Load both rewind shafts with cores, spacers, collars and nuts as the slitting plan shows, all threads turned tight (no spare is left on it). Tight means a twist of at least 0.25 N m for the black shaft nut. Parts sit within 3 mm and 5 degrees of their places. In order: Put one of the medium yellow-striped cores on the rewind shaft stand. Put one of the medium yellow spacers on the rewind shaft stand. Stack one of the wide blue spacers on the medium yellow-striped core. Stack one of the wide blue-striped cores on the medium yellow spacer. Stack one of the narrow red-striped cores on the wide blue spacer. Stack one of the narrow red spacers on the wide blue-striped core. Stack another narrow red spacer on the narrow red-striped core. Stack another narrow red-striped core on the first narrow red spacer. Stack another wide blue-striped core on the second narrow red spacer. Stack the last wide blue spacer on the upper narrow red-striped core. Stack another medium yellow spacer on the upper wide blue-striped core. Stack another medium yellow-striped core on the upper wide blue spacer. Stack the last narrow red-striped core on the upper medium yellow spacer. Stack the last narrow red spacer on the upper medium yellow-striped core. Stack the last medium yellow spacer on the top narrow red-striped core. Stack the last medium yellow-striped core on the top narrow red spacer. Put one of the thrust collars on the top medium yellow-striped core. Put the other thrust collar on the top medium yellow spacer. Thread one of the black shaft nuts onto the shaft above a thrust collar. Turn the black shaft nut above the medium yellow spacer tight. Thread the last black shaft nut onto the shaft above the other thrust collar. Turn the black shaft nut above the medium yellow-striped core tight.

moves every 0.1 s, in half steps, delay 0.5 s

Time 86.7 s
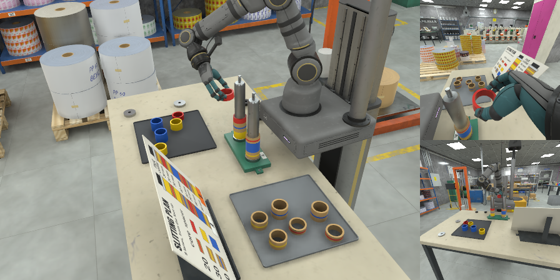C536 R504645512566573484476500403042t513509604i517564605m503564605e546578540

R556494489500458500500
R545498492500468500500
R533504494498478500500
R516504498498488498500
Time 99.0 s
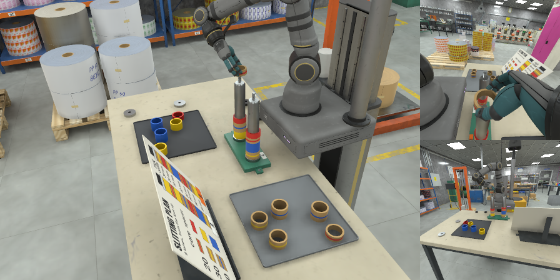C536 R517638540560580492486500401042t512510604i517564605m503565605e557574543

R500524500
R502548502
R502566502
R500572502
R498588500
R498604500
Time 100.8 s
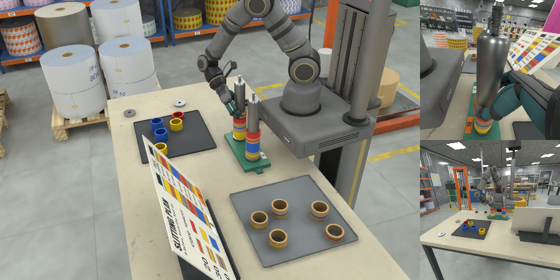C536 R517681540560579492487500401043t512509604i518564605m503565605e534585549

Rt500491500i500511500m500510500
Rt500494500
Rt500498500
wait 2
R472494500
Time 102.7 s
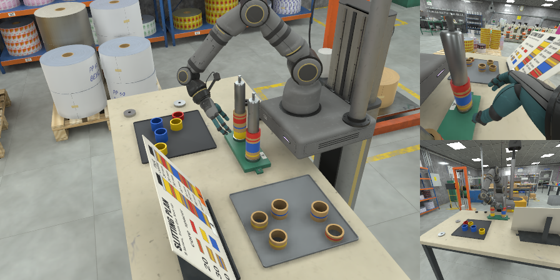C536 R505679513562578500499500400064t512501604i518577605m503577605e528589538

R547522375498496498500
R549520375e498520443
R551520376500498500500
R553522378
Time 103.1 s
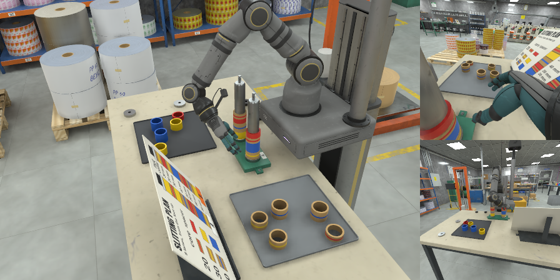C536 R512683491563578502503501400064t512501604i518577605m503577605e528590531

R553528388
R549532404498502498500
R541534433
R529532462
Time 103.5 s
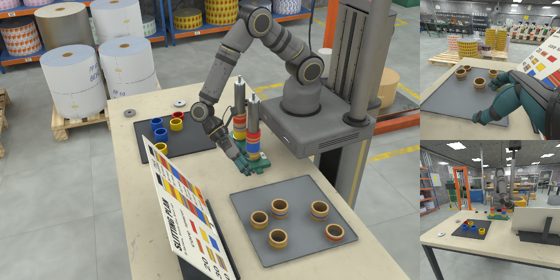C536 R520687469564577504506500400064t512501604i518577605m503577605e527593522

R516522484
hold
hold
hold
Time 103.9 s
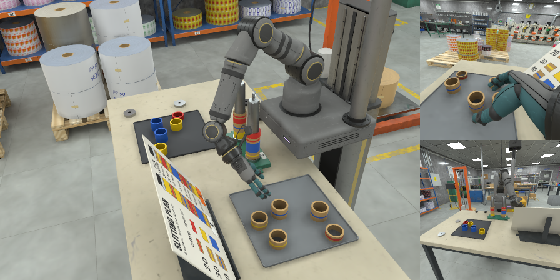C536 R529692449564576505507501400064t512501604i518577605m503577605e527598513

R500498502
hold
R504508503
R514524502
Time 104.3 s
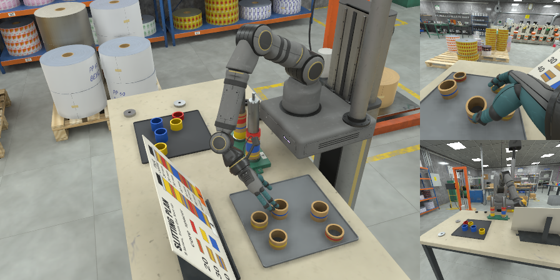C536 R533696444565576504506500400064t512501604i518577605m503577605e526602509

R522538503
R526546503
R524546503t500505500i500495500m500495500
R520538503
R514524502t500505500i500495500
R506512501t500505500i500495500m500495500
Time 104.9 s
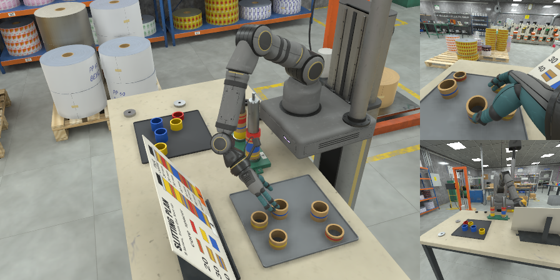C536 R534697444565576504506500400064t512501604i518577605m503577605e525602509

Rt500505500i500495500m500495500
Ri500495500m500495500
R500498502t500504500i500495500m500495500
Rt500499500i500495500m500495500
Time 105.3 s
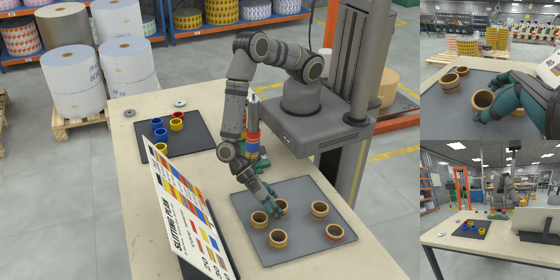C536 R538705444565576504506500400057t513504604i518574605m503574605e523607508

Rt501500500i500499500m501500500
Rt500509499i500496499m500499499
Rt501518498i500493499m500497499
Rt501523496i500488498m500494498
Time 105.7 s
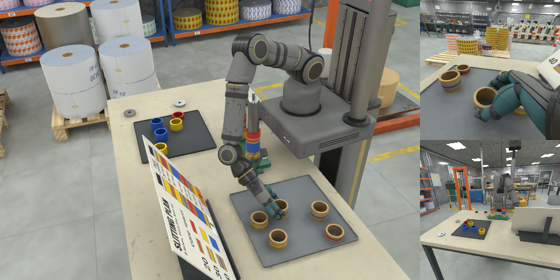C536 R539707444565576504506500400047t513509604i518569605m503569605e523608508

Rt501521497m500493499
Rt501521497i499485498m500491499
hold
hold
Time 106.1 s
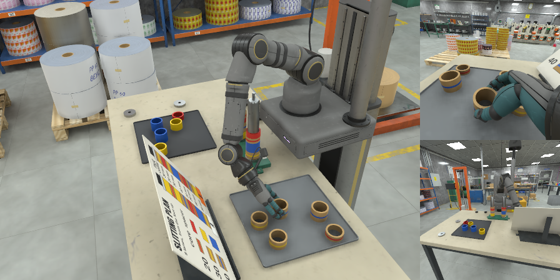C536 R539707444565576504506500400046t513508604i518566605m504567605e523608508

R500498502t502521496
hold
hold
R497470504
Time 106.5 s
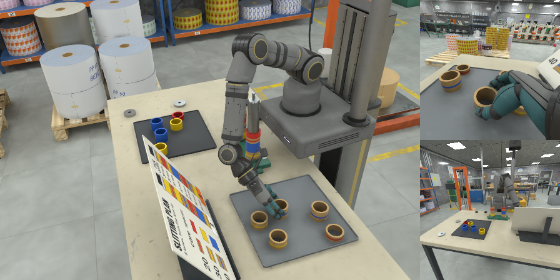C536 R539707444565576504506500400042t513512604i518566605m503567605e523608508

R497440510500498500500
R488408527500496500500
R482392546500492500500e545420538
R475386563500490500500
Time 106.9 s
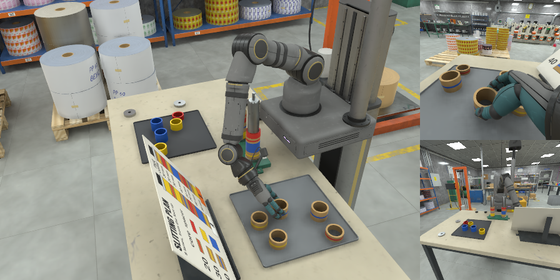C536 R539707444565576504506500400042t513511605i517565605m503566606e523608508

R472386575500488500500
R471388581500490500500
R473390583500490498500
R475390583502492498500t500522496
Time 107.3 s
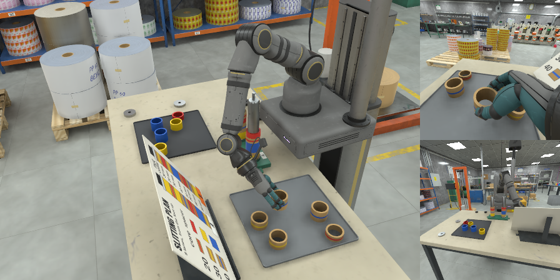C536 R538696446565576504507500400042t513511605i517565605m503566606e525601510

R475390583502492498500
R477388582
R477388582500494498500
R479390584
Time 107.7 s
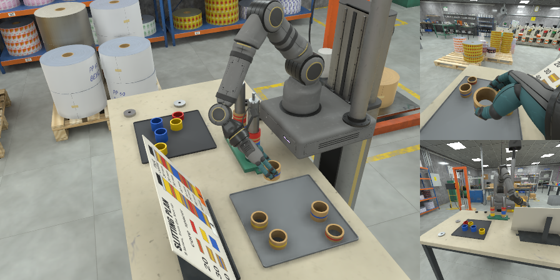C536 R534677459564577508513500401042t513511605i517565605m503566606e534588519

R480394588500496498500
R483404599500496498500
R486418607
R489440614
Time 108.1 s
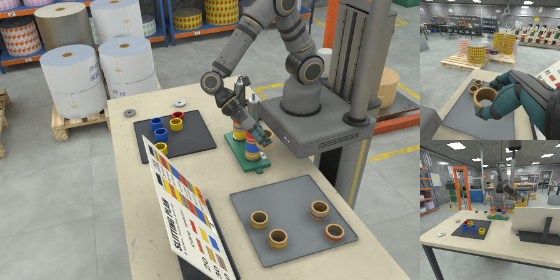C536 R530658473563577510516500401042t512511605i517565605m503566606e545579528

R493462612
R498482593
R499496566
R499500536
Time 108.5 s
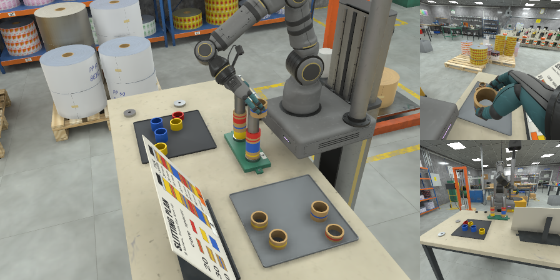C536 R527641488563577511518500402042t512511605i517565605m503566606e555575534

R498502516
R497500504500498500500
hold
hold
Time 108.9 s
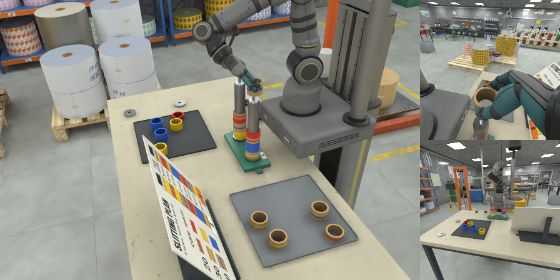C536 R526634506564576511518500402042t512511605i517565605m503566606e561574537

hold
hold
R498522502
R498544502
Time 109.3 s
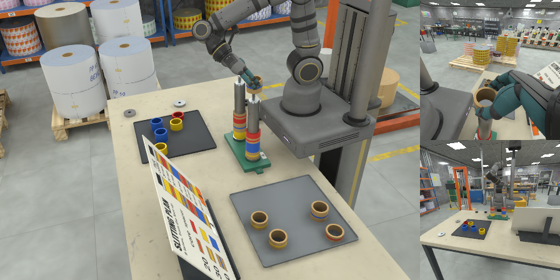C536 R526635509564576512519500402042t512511605i517565605m503566606e561573538

R498562502
R498566502
R498578502
R498590500
R498602500
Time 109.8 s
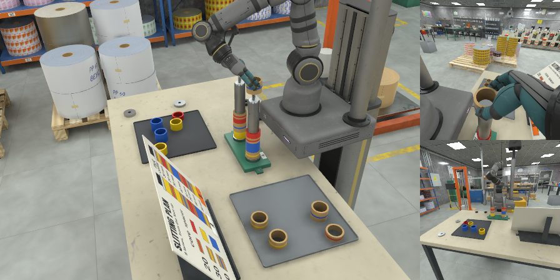C536 R526636509563576512519500402042t512511605i517565605m503566606e561574537

R498604502
R500594502
R500578502
R500558502
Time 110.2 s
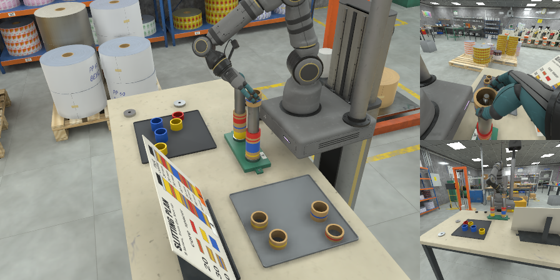C536 R526649509564576512519500402042t512511605i517565605m503567606e556575537

R500540502t502516497i500490498m500494498
R500522502t501505500i500496500m500498500
Rt500499500i500501500m500501500
Rt499499500i500501500m500501500
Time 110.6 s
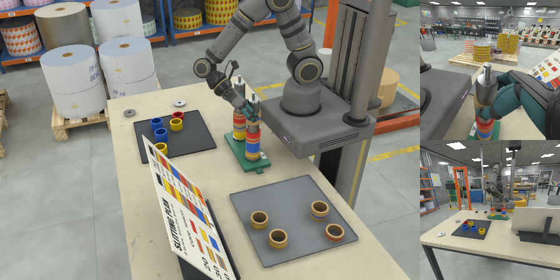C536 R526666509564576512519500402042t512511605i517566605m503567606e545578536

Rt500498500i500502500m500502500
Rt500498500i500502500m500502500
Rt500495500i500506500m500505500
Rt500491500i500510500m500509500
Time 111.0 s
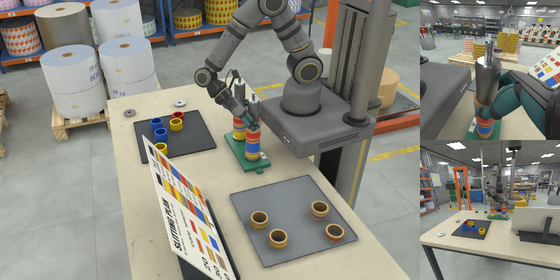C536 R526673509564576512519500402044t512511605i517566606m503567606e540581536

Rt500493500i500508500
Rt501496500
hold
Rm501500500
hold
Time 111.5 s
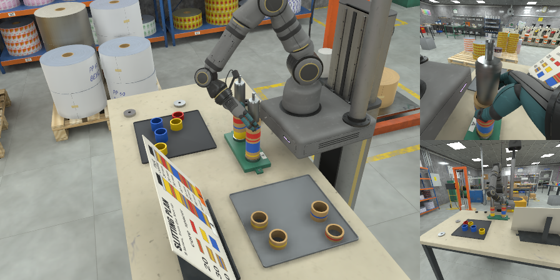C536 R526673509564576512519500402052t512506605i517571606m503572606e540581536

hold
R472494496
R442490496500504500500
R410494508500516500500
R394504526500530500500
R391512544500540500500
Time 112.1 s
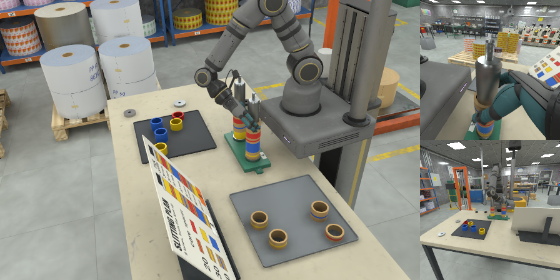C536 R526673509563576512519500402064t513501605i517578606m503578606e540581536

R394518554500544500500
R400520557500546502500
R403520560500546502500
R405520560502546502500
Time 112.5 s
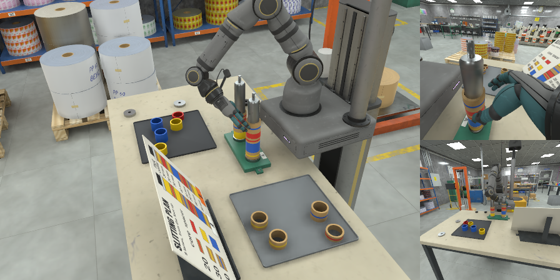C536 R516672509564576509514500401064t513501605i517578606m504578606e536583536

R405522562502548502500
R405522562502548502500
R407522562500548502500
R409524562500546502500
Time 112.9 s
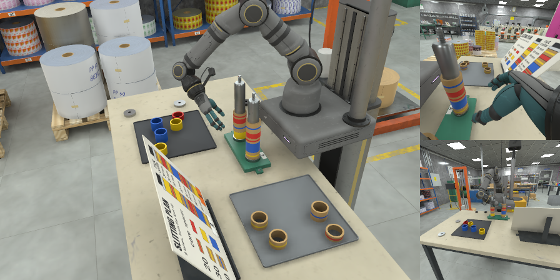C536 R498675517564576492489500401064t513501605i517578606m504578606e528589541

R411524563500546500500e474546529
R413524563502548500500
R413526561502548502500
R415526561502548502500
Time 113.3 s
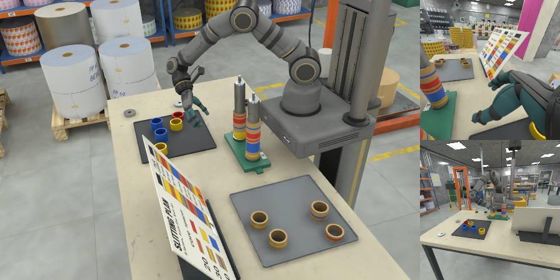C536 R481678527559577476462500408064t513501605i517578606m504578606e522596547

R415526563500548502500
R413526563500548502500
R411528563500548502500
R416534557502544502500
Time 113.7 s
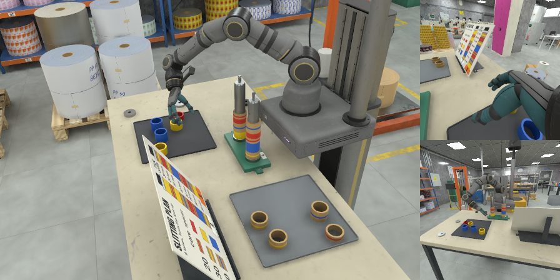C536 R466682537551577461438501421064t513501605i517578606m504578606e517604553

R425538548502540500500
R448540529502530500500
R470538512500520502500
R488526502
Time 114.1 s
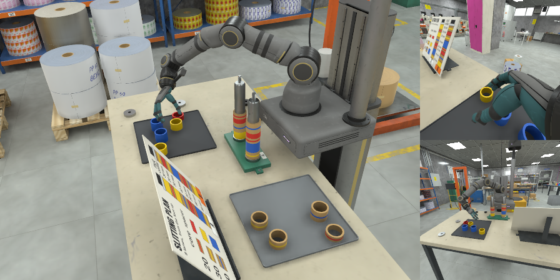C536 R450687548538577449419500441064t513501605i517578606m504578606e514613558

hold
hold
hold
hold
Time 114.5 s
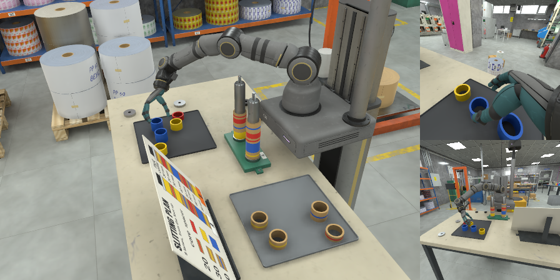C536 R438693555526577442409501460064t513501605i517578606m504578606e512624562

hold
hold
hold
R500500498
hold
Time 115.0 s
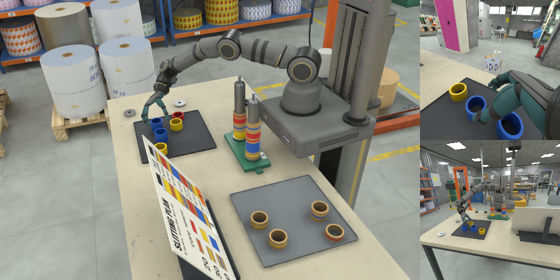C536 R437696555524578441407500462064t513501605i517578606m504578606e512626563

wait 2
R501516490
R504532482
R507546475
R509550475t500502500i500499500m500498500
R509544477t500504500i500497500m500496500
R506532483t500504500
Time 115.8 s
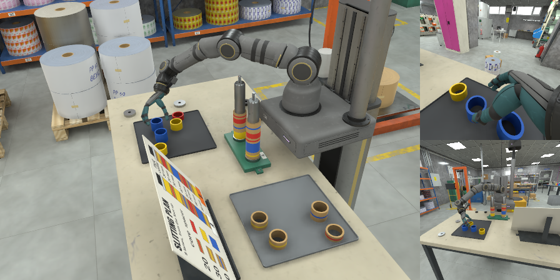C536 R437696555524578441407500462064t513501605i517578606m504578606e512626563

R503520490t500504500i500497500m500495500
Rt500504500i500496500m500495500
Rt500504500m500495500
Rt500504500i500496500m500495500
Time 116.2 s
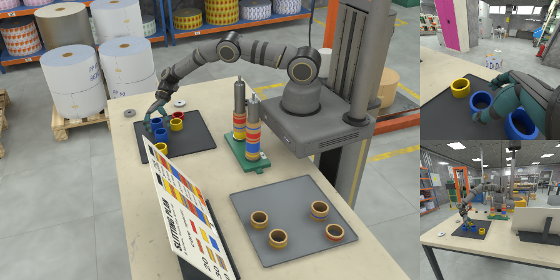C536 R439704551524578441407500462063t513502605i517577606m504577606e511628562

Rt500504500i500496500m500494500
Rt500504500i500496500m500494500
Rt500499500i500496500m500499500
Ri500495500m500500499
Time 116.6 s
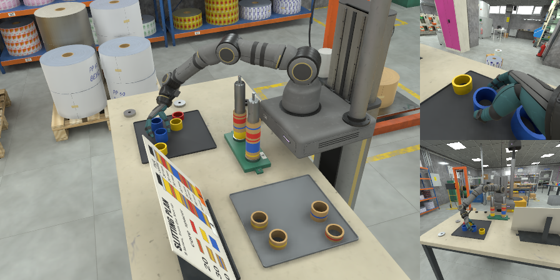C536 R439707549524578441407500462053t513506605i517573606m504571606e511630562

Ri500495500
Ri500499500m500499499
Rt500509499i500496499m500496499
Rt501518498i500492498m500494499
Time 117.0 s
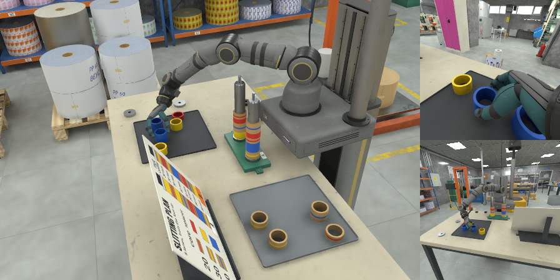C536 R439707549524578441407500462046t513509605i517569606m504567606e511630562

Rt501523497i500488498m500493499
R500494498t501521497i500488498m500493499
R502472498t501522496i500486497m500491498
R508444499500498500500m500490498
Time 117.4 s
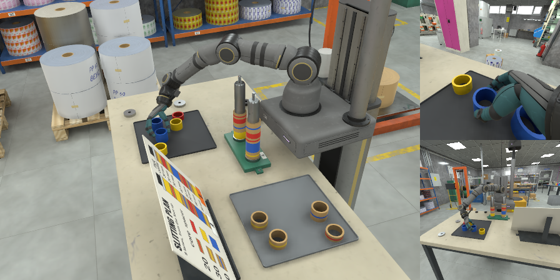C536 R439707549524578441407500462047t513507605i517566606m504567605e511630562

R527414497500494500500
R547398494500488500500i499486498e525402481
R568392493500482498500
R578394490500478498500
